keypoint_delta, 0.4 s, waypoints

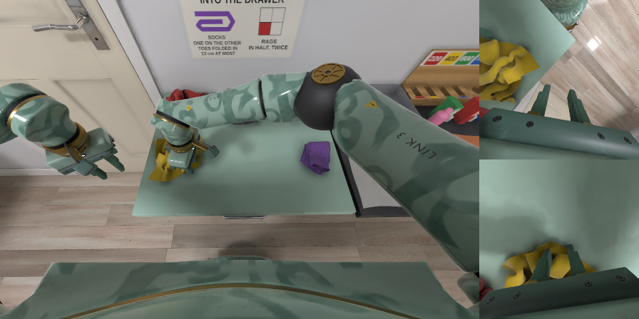R -148 497 264, -5 100 1, -16 0 -99, 30. L -337 429 212, 1 100 -1, -86 1 -51, 34. Base. Head 0 60. Camera 1271, 0 87 50, 100 0 0

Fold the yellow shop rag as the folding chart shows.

R505504500496499494497499503 L500500500501499500500499500 B500500500 E500500
